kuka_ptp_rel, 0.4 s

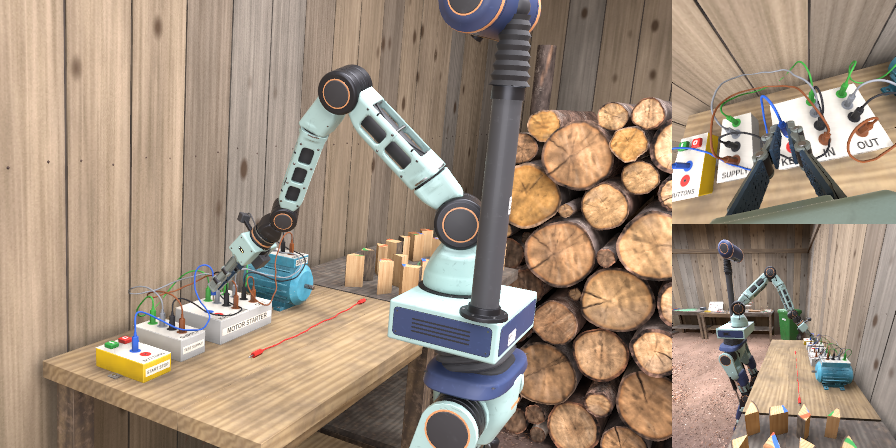R joints -20 41 -21 117 -25 -21 35, 648 20 149, 68 2 -74, 2 -100 -1, 13. Torso joints 427. Base. Camera -438 1335 646, 49 -85 -19, -86 -51 6

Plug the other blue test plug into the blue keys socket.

PTP_REL {A1 -1.04, A2 4.04, A3 -1.29, A4 -1.37, A5 2.62, A6 -3.62, A7 -0.55}
GRIP(6.1)
